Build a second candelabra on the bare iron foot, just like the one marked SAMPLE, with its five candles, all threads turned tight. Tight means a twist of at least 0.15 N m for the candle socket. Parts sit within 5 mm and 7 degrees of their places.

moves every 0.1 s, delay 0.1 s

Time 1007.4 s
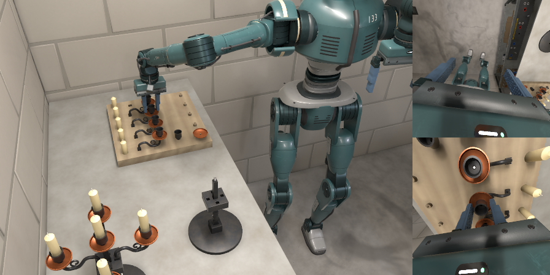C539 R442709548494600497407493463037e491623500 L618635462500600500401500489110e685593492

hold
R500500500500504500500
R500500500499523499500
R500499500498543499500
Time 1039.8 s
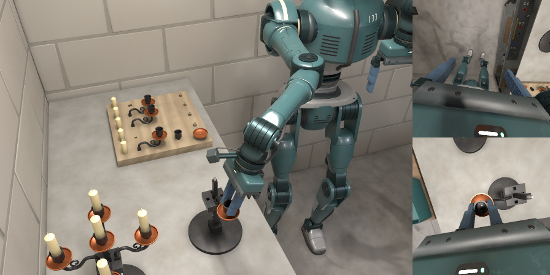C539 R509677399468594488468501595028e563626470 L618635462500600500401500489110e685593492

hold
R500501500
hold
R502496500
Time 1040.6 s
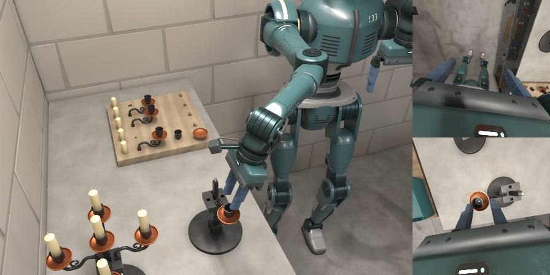C539 R510669401469594489470501595039e565623471 L618635462500600500401500489110e685593492

R484487536500514497500
R477501551500517497500e518492505
R476510556501517497500
R476512557501517496500
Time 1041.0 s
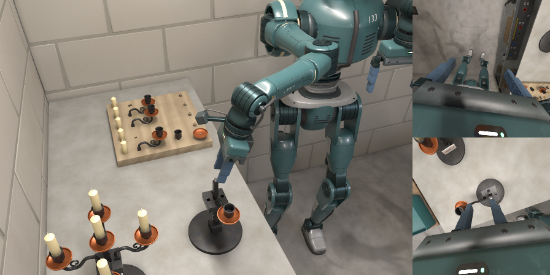C539 R503665418471596495491503600039e571617473 L618635462500600500401500489110e685593492

R475513557500517496500
R475513556500517497500
R475512557500517497500
R476512556500517497500
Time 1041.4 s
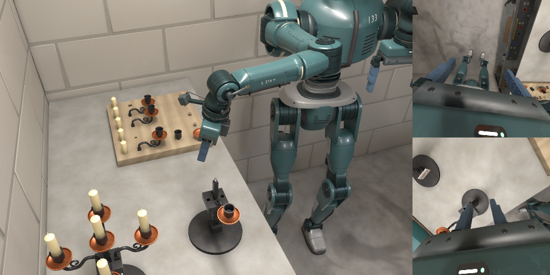C539 R492670443476597501517503599039e573617474 L618635462500600500401500489110e685593492

R476512556499517497500
R475513556499517497500
R476512555499517497500e474496496
R476512555499517497500
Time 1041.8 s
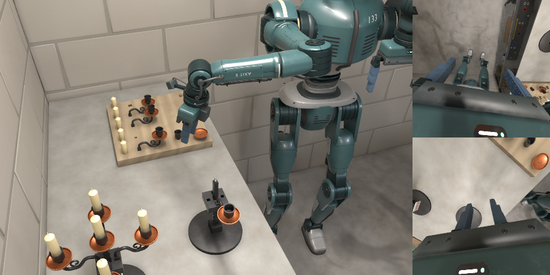C539 R481676468482598504542504591039e567616472 L618635462500600500401500489110e685593492

R476512555499517498500
R476512555498517498500
R476511554498517498500
R476511554498517498500
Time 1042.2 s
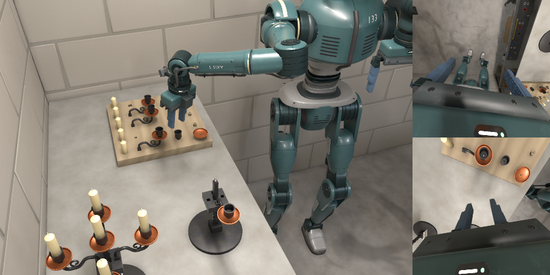C539 R470681493487599505564504576039e551616471 L618635462500600500401500489110e685593492

R475512555498517498500
R475512554497517498500
R476512555497517499500
R476511554497517499500
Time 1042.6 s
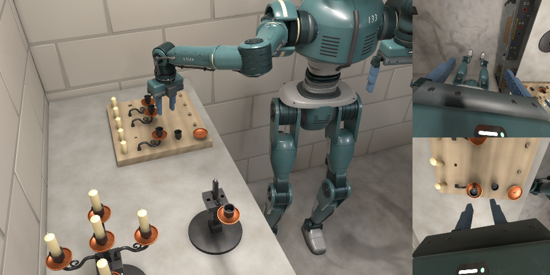C539 R459686517492600504582504557039e529616475 L618635462500600500401500489110e685593492

R475511554497517499500
R475512555497518500500
R475512554497517500500
R476511553497517500500
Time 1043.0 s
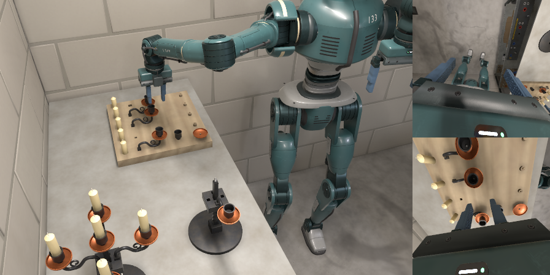C539 R448692541494600501594505532039e505619487 L618635462500600500401500489110e685593492

R477510550497516500500
R479509546498515500500
R484507535499511500500
R489505522499507501500
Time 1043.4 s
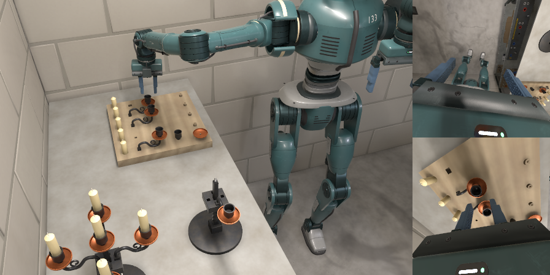C539 R438696563495600498599505509039e488622505 L618635462500600500401500489110e685593492

R495502510
hold
hold
hold
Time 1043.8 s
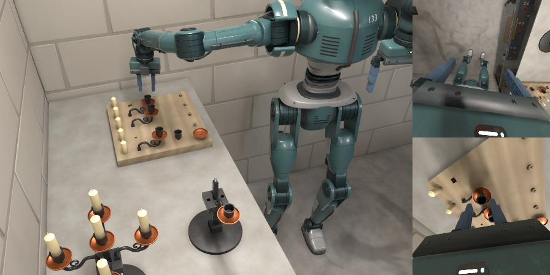C539 R437697567494600497600506505039e484623511 L618635462500600500401500489110e685593492

hold
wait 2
R500507499
R500515498501500500500
R499518499
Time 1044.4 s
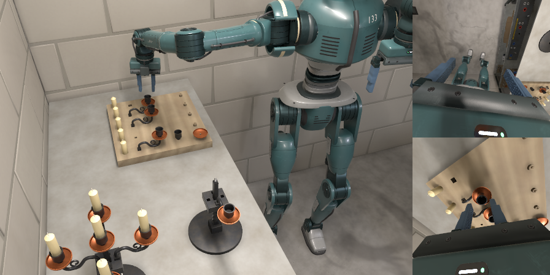C539 R437698566494600498600506505039e484623511 L618635462500600500401500489110e685593492

R499518500
R499517500
R499514499
R500508500
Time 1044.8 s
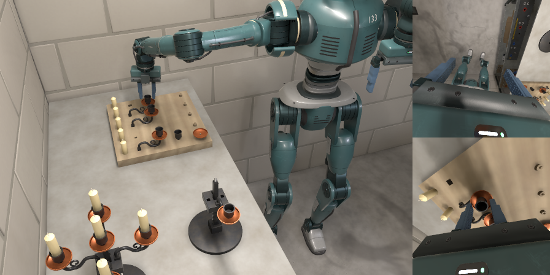C539 R436706566494600498600506505039e483624513 L618635462500600500401500489110e685593492

hold
R500500500
hold
R500500500500500500461
hold
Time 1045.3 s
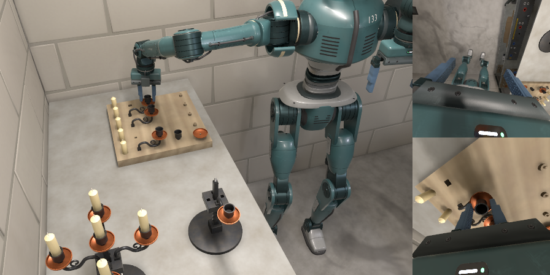C539 R436708566494600498600506505039e483625513 L618635462500600500401500489110e685593492

hold
hold
hold
hold
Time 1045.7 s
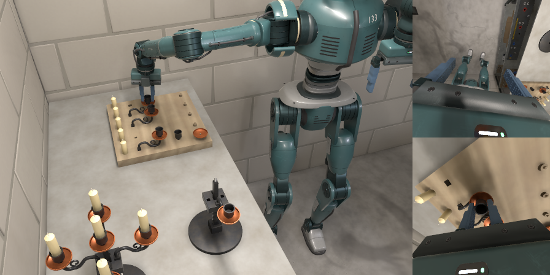C539 R436708566494600498600506505028e483625513 L618635462500600500401500489110e685593492

R500497500
R501484500
R502470500
R503461498500497500500
R504459493500493500500
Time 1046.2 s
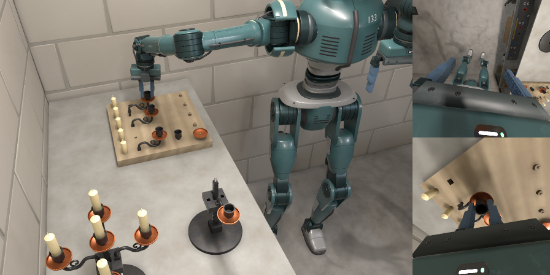C539 R436702566494600499600506505028e484624511 L618635462500600500401500489110e685593492

R509459480500488500500
R517462466500484499500
R523473455501481498500
R526486448501481498500e537494460
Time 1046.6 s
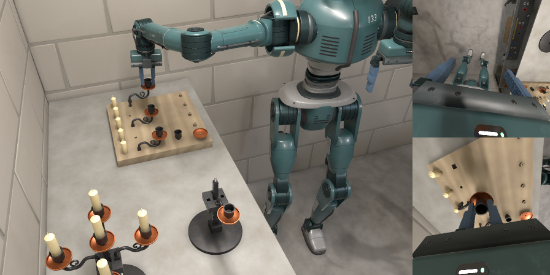C539 R441684557495600498597506522028e491619501 L618635462500600500401500489110e685593492

R527493446501481499500e542496461
R527494446501480499500e544497465
R527494446501480498500
R527494445501481498500
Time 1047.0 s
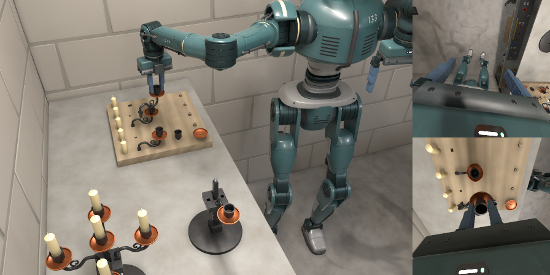C539 R452679534497600498586504550028e509617484 L618635462500600500401500489110e685593492

R527494446501481499500
R527494446501481499500
R527494447501481499500
R527494446501481499500
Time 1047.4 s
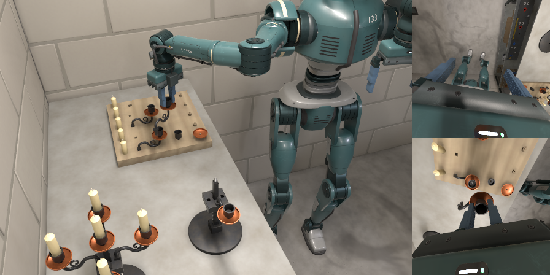C539 R465677510499600500568501573028e531616474 L618635462500600500401500489110e685593492

R526493446501481499500
R526493446501481499500
R526493446501481499500
R526494446501481500500
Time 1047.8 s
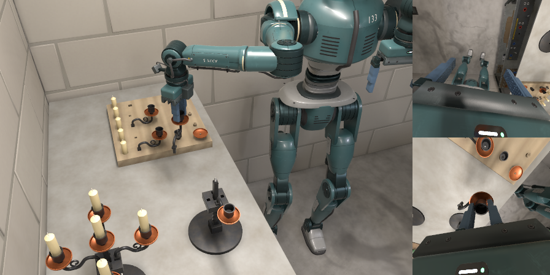C539 R476674486500600502543498590028e550616471 L618635462500600500401500489110e685593492

R526494446501481500500
R527494446501481499500
R525494448501481500500
R522494454500483500500
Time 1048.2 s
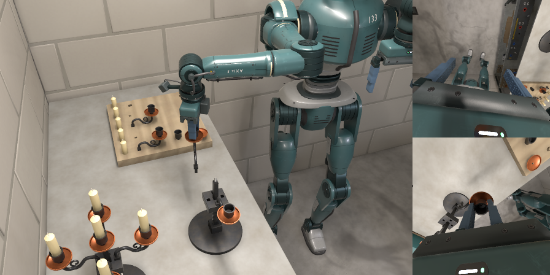C539 R488671462499600505515495599028e563616471 L618635462500600500401500489110e685593492

R518495464500487500500
R512496475500491500500
R506498487
hold
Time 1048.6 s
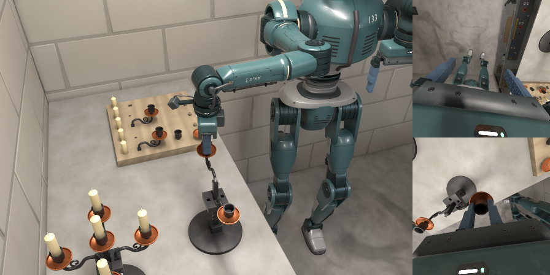C539 R497669445498600506494494600028e566617472 L618635462500600500401500489110e685593492

hold
hold
hold
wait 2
R494500499499500500500
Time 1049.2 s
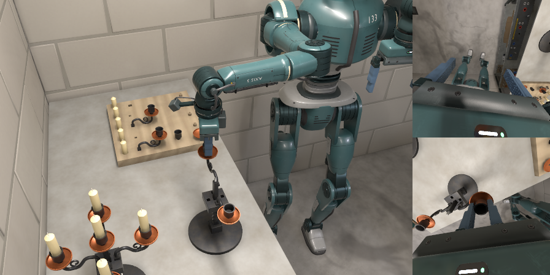C539 R497669444498600506494494600028e566617472 L618635462500600500401500489110e685593492

R490501498
R493502498499501500500
hold
hold
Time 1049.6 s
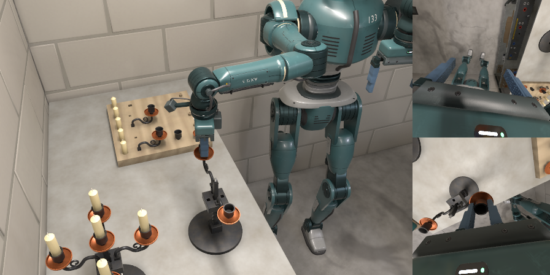C539 R494670444498600505494495600028e564617471 L618635462500600500401500489110e685593492

hold
hold
hold
R501499501
hold
